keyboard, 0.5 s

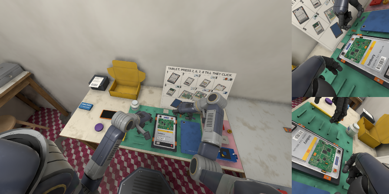R 222 629 343, 0 100 -1, -93 0 38, 27, tips 16 18 107, 16 76 107, 7 43 74, -10 40 66, -22 39 59. L -7 607 274, 0 100 -2, -63 -2 -78, 78, tips 15 0 124, 24 -93 125, 6 -93 125, -10 -40 66, -21 -39 60. Base. Camera 696, 0 78 63, 100 0 0

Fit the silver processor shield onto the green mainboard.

R> a68 f29 w67 q9 x1 L> a104 r23 s33 i1 e22
